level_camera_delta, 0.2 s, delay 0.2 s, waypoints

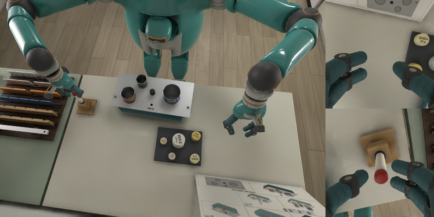R -397 725 375, -1 100 1, -94 -1 33, 27, tips 0 -23 146, 12 22 147, -12 20 147. L 230 644 183, 1 95 -30, -100 0 -3, 31, tips 0 25 145, 12 -23 147, -12 -23 146. Base. Camera 870, -4 92 38, 100 4 0

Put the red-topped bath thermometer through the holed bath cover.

R500516500499500499484t500508500i500492500m500491500 L499500501500500500501t500500500i500499500m500500500 B500500500
